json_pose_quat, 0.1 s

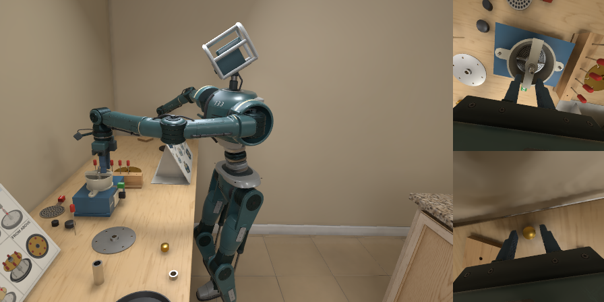R 159 -815 29, -8 -24 -97, -94 33 0, 46. L 573 11 163, 0 0 -100, -36 -93 0, 30. Base. Camera 583 1051 606, -44 -84 -33, -90 43 8
{"right": {"position": [0.159, -0.815, 0.029], "rotation": [0.106, 0.574, -0.809, 0.076], "gripper": 0.046}, "left": {"position": [0.573, 0.011, 0.163], "rotation": [0.001, -0.983, 0.181, -0.001], "gripper": 0.030}, "base": [0.000, 0.000, 0.000]}

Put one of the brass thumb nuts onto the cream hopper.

{"right": {"position": [0.159, -0.815, 0.019], "rotation": [0.106, 0.574, -0.808, 0.076]}}
